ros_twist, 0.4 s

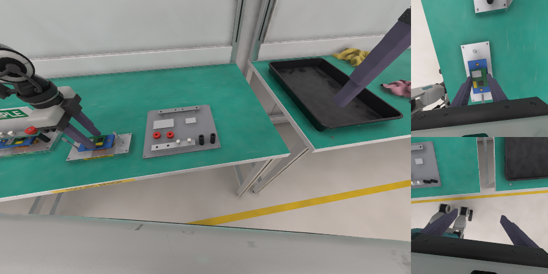R 360 -300 285, 0 0 -100, 0 -100 0, 128. L 395 412 54, 0 0 -100, 97 23 0, 45. Base. Camera 143 5 443, 59 4 -81, 6 -100 0

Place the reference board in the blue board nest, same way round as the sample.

right_twist: {linear: {x: 0.000, y: 0.000, z: 0.000}, angular: {x: 0.00, y: 0.00, z: 0.00}}
right_gripper: {position: 0.128}
left_twist: {linear: {x: 0.000, y: 0.000, z: -0.011}, angular: {x: 0.00, y: 0.00, z: 0.00}}
left_gripper: {position: 0.040}
cmd_vel: {linear: {x: 0.000, y: 0.000}, angular: {z: 0.000}}
